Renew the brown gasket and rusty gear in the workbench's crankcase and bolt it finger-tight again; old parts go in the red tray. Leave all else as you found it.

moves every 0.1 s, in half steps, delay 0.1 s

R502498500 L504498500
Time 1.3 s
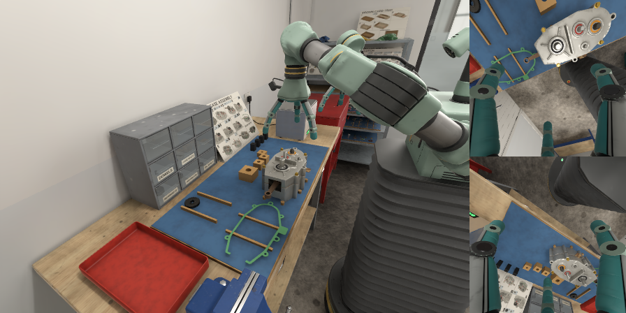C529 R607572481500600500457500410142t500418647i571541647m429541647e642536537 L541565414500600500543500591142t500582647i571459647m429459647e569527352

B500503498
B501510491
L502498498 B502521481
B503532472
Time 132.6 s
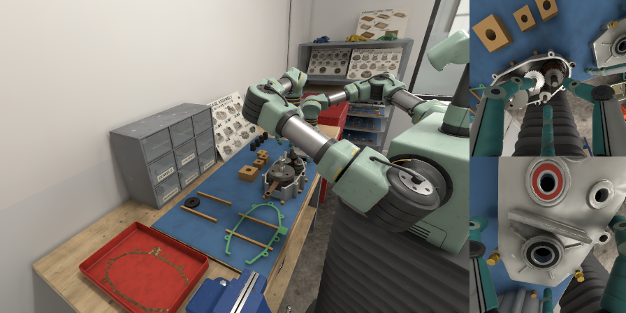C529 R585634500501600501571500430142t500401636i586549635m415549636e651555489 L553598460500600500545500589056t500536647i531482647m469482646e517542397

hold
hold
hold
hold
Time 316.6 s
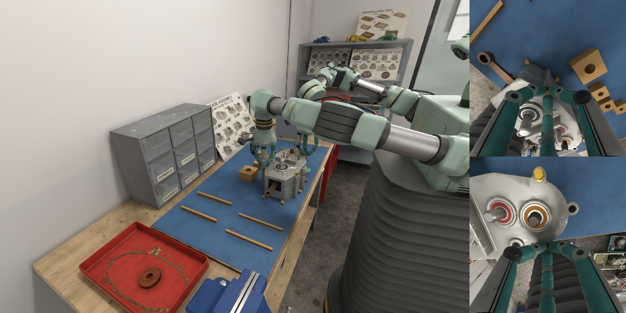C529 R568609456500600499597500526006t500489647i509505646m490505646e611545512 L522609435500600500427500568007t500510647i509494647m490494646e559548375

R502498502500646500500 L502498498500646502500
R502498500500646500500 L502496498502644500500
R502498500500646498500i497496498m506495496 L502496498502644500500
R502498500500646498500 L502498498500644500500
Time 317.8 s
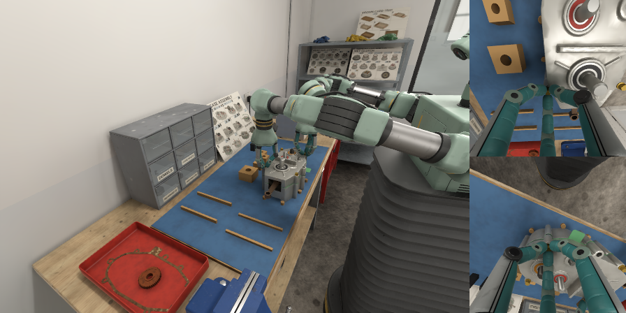C529 R568609456499600500432499427006t500490646i511506647m491506646e608556514 L522609435500600500599500483006t500511647i510495646m490494646e560545375

hold
Ri493497497m505494497
L502498498500500502500
Lt500496498i496502498m503502498
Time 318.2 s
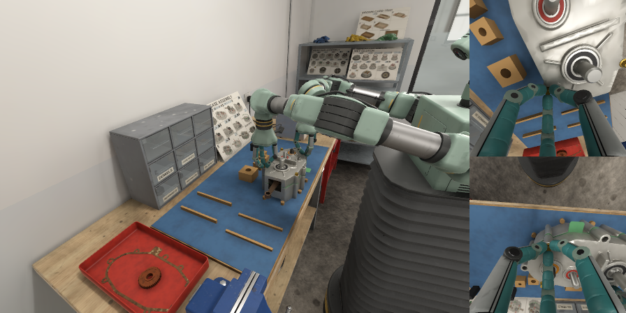C529 R568609456499600500417499444006t500490646i511505648m491506646e608557514 L522609435500600500592500462006t500511647i510495646m490494646e560545375

hold
Lt500495498i495502498m504502498
Rt500503499i494498498m503496498 Lt500496498i496502498m503502498
R502498500500492500500t500501499i498499499m501499499 L502498498500492500500t500499500i499501500m501501500
R502498500500478500500t500499500i501500500m499500500 L502498498500478500500t500501500i501500500m499500500
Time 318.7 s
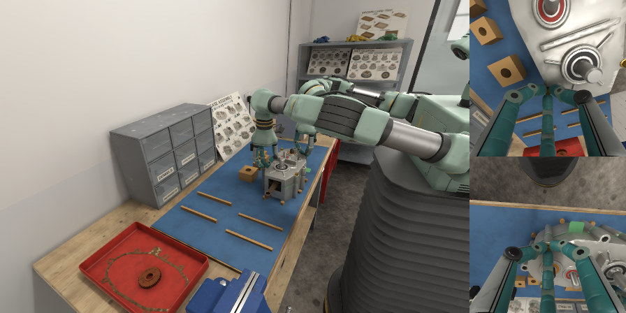C529 R568609456499600500417499444006t500490647i511506648m491506646e608557514 L522609435499600500592501462007t500511647i510495646m490494646e560545375

R502498500500438500500t500498500i502501500m498501500 L502498500500440500500t500502500i502499500m498499500
R502498500502398500500t500497500i503502500m497502500 L502498500500400500500t500503500i503498500m497498500
R502498498502368500500t500495500i504502500m496502500 L504498500500370500500t500504500i504497500m496497500
R502498498502358500500t500494500i504503499m495503500 L504498498500360500500t500505499i504497500m496497500
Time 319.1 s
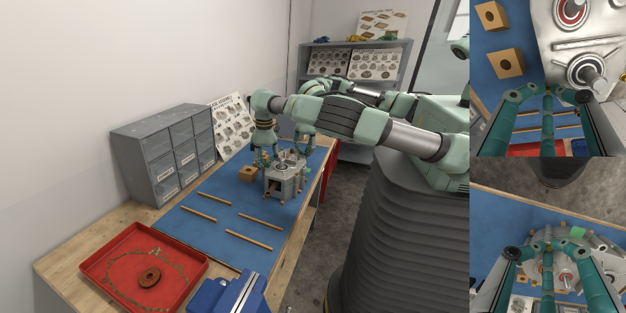C529 R568609456500600500436499423010t500488647i513507648m489507646e608556514 L522609435499600500599501489011t500514647i512494646m489494646e560545375

R502496496500356500500i502502499m496502500 L504498498502358500500m497498500e496516502
R502498498500356500500 L504498496502358500500
R502496498500356500500t500499500 L502498496500358500500
R502498498500356500500 L504498496500358500500i500499500m499500500
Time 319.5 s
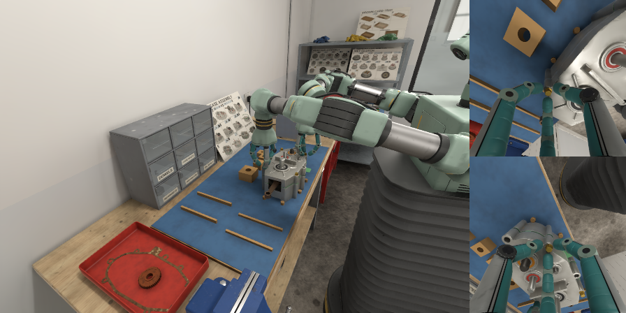C529 R568609456500600500515500401020t500482647i516509647m485509646e609551513 L522609435500600500575500566020t500519646i516492646m485491646e560546375

R502496498500356500500 L502498498500358500500
R502498498500356500500 L504498498500356500500
R504496498500356502500 L504498498500356500500
R502498498500356502500 L504496498500356500500
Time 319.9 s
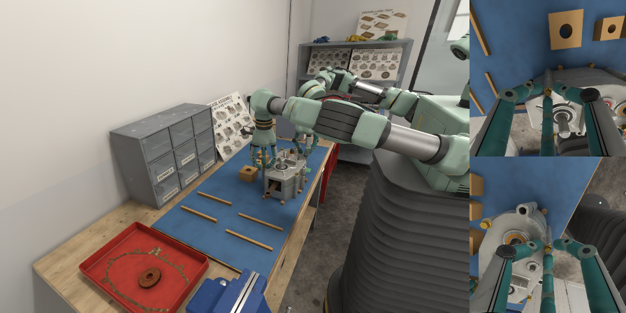C529 R568609456500600500584500446021t500482647i516509647m484510647e610547512 L522609435500600500500500600021t500519646i516491646m484491646e560547375

R502498498500354502500 L502496498500358500500
R502498500502356500500 L502496498500358500500
R502498500502356500500 L502498498500358500500
R502496500500356500500 L504498498500358500500
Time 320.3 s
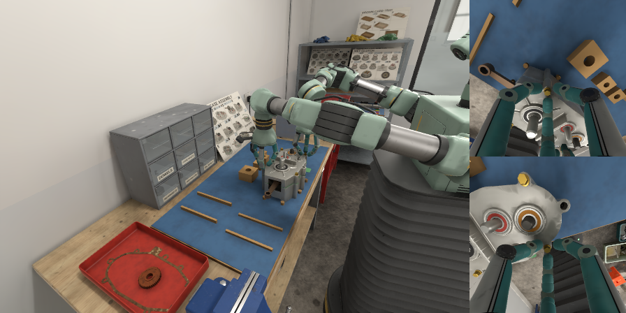C529 R568609456500600500596500529021t500482647i516509647m484510647e611544512 L522609435500600500425500567021t500519646i516491646m484491646e559548374

R502496498500356500500 L504498498500358500500
R504496498500356500500 L504498498500356500500e496518506
R502498498500356500500 L504498498500356500500
R502498498500356500500 L502498498500356500500
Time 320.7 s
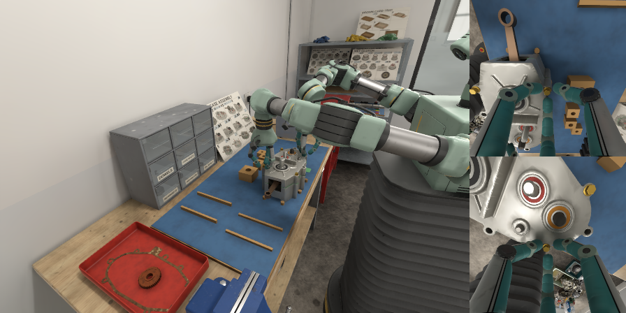C529 R568609456500600500542500591021t500482647i516509647m484510647e611541511 L522609435500600500401500489021t500519646i516491646m484491646e559549374

R502498498500356500500 L502498498500358500500
R502498498500356502500 L502498498500358500500
R502498498500356500500 L504498498500358500500
R502498498500356500500 L504498498500358500500
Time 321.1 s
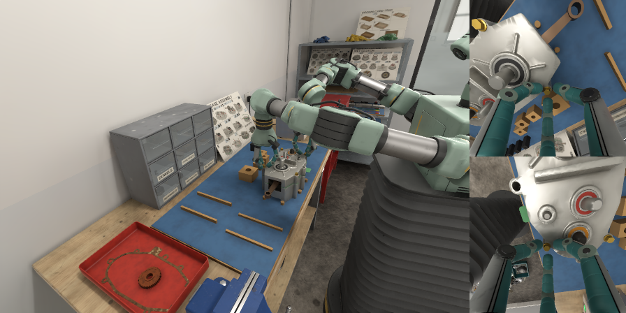C529 R568609456500600500450500587021t500482647i516509647m484510647e612539510 L522609435500600500452500413021t500519646i516491646m484491646e558551374

R502498500500356500500 L502498498500358500500
R502496500500356500500 L502498498500356500500
R502496498500356500500 L502496498500356500500
R502496498500362500500 L504498498500364500500
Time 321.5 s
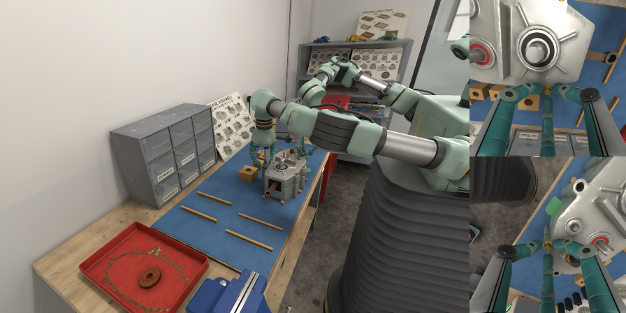C529 R568609456500600500402500519021t500482647i516509647m484510647e612537510 L522609435499600500533500406021t500519646i516491646m484491646e558553374

R502498498500402502500 L504498498500404500500
R502498498500448502500
hold
hold
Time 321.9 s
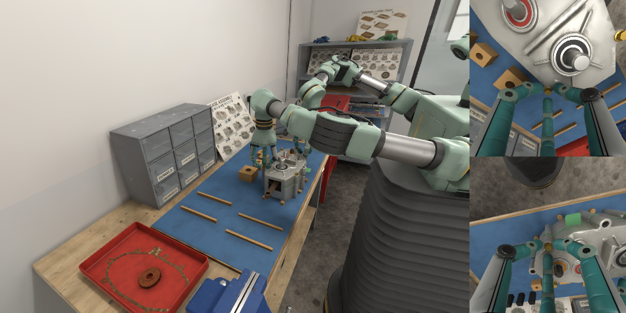C529 R568609456499600499406499466021t500482647i516509647m484510647e612537510 L522609435500600500576500435021t500519646i516491646m484491646e558554374

hold
Rt500504500i496497500m503498500 Lt500496500i497502500m503502500
Rt500505500i495497500m504497500 Lt500495500i496503500
Rt500505500i495497500 Lm504502500
Rt500505500i494497499m504497500 Lt500495500i496503500m504502500
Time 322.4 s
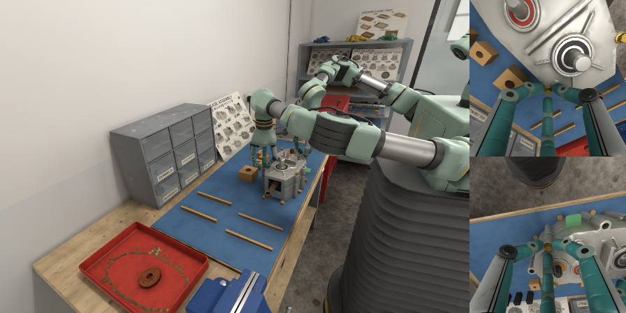C529 R568609456499600499406499466016t500485647i514508647m486508647e612537510 L522609435500600500576500435016t500516646i514492647m486492646e558554374

Rt500505500i499499499m504497500 Lt500495500i496502500m504502500
Rt500503500m504498500 Lt500501500i495502500m504502500
R502498500t500499500m505498500 Lt500501499i499500499m504502500
Rt500503498i495497498m503498498 Lt500496498i496503497m503502498
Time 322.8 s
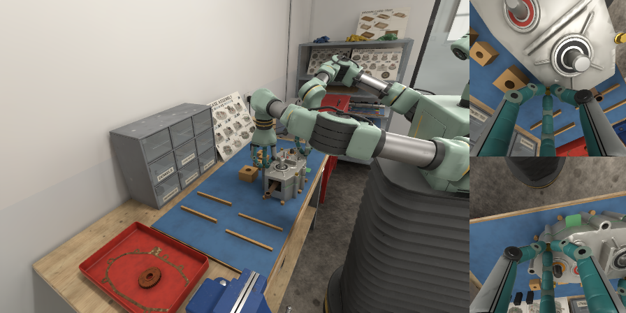C529 R568609456499600499406499466009t500489647i512507647m490506647e612537510 L522609435500600500576500435009t500513647i511494647m489494647e558554374

R502498500500508500500t500506497i491496496m505497496 L502498498500506500500t500493497i494504496m505503496
R504498498500548500500 L504498496500546500500t500494499i495503498m503502498
R504498498500594500500t500505498i493497497m503498498 L502496498500592500500i496502498m503502498
R502498498500630500500t500504499i494497498 L502496498500630500500i496503498
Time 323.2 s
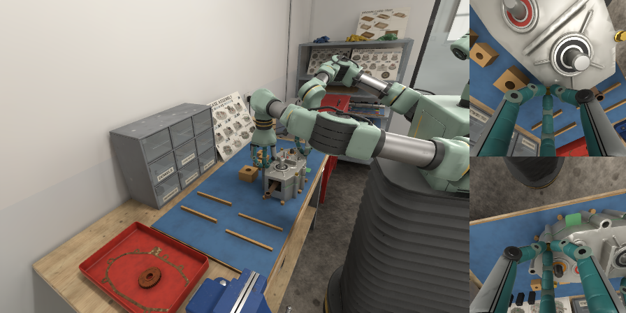C529 R568609456500600499404499472007t500489647i512507647m491505646e612537510 L522609435500600500572500431008t500513647i510494646m490494646e558554374

R502498500500642500500 L502498498500642500500t500496498m504502498
R500498500500646500500t500504498i494496497m504498498 L502498498500644500500i496505497
R500498500500646500500t500505497i493496496 L502498498500644500500t500496497i495505497m504501498
R500498500500646500500m504498498 L502498498500644500500t500496498m505501498
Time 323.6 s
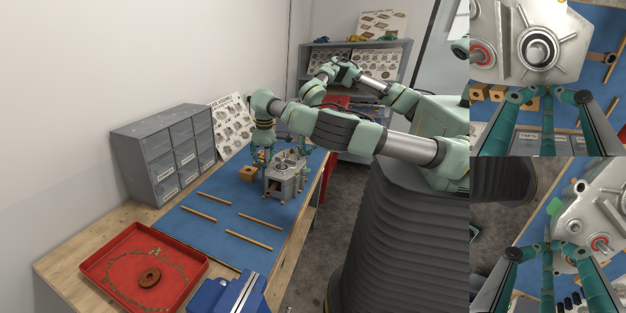C529 R568609456499600500413500549007t500489647i512506647m491505646e612538510 L522609435500600500502500400006t500511647i509493646m490495646e558552374

R500498500500646500500 L502498498500646500500m505500498
R500498500500646500500i494497497 L502498498500646500500i496505497
R500498500500646500500 L502498498500646500500
R500498500500646500500 L502498498500644500500
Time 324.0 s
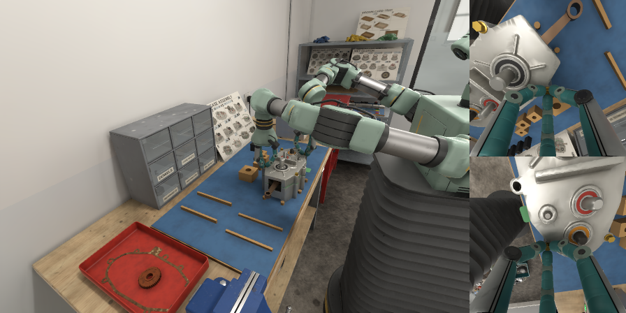C529 R568609456500600500480500598007t500488647i511506646m491504646e611540511 L522609435500600500426500433006t500511646i509493646m491494646e559550374

R502498502500646502500 L502498498500644500500
R502498502500646502500 L502498498500644500500
R502500502500646500500i497497498e496514502 L502498498500646500500
R502500502500648500500 L502498498500646500500
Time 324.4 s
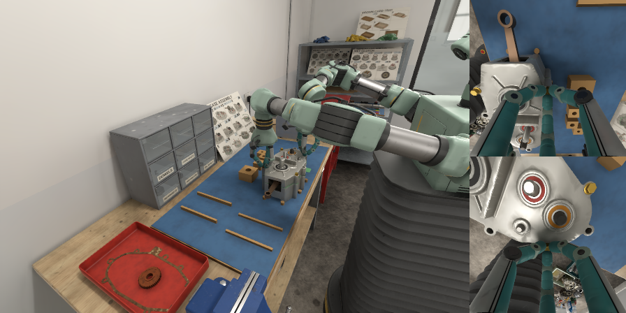C529 R568609456500600500561500579006t500488647i509505646m490504646e611543511 L522609435500600500401500512006t500511646i509494646m491494646e559549375

R502498502500648500500 L502498498500646500500
R502498502500646500500 L502498498500644500500
R502498502500646500500 L502498498500644500500
R502500502500646500500 L502498498502644500500
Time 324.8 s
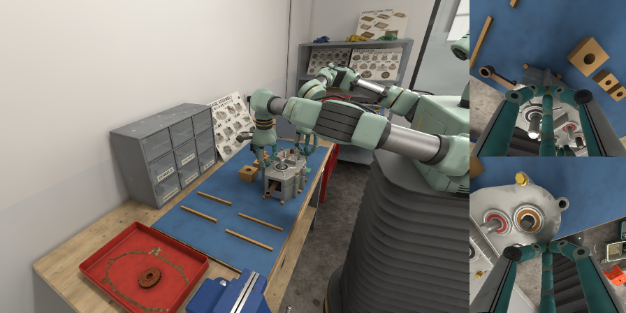C529 R568609456500600500600500504006t500489647i509505646m490505646e610545512 L522609435500600500444500583006t500511646i509494646m491494646e560547375

R502500502500646500500t500506498i498499500m506496497 L502498498502644500500
R502500500500646500500 L502498498500644500500
R504500500500646500500 L502498498500646502500
R504500500500646498500 L502498498500646500500t500495498i495502498m505500498
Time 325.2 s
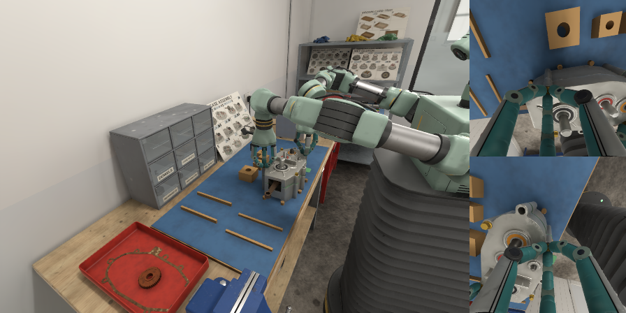C529 R568609456499600500560500420006t500491646i510505646m490506647e610549513 L522609435500600500536500593006t500511646i509495646m491494646e560546375

R504500500500646498500i496498498 L502498498500646500500
R502500500498646500500 L502498498500644500500
R502500500500646500500 L502498498500644500500
R502500500500646500500 L502498498500644500500
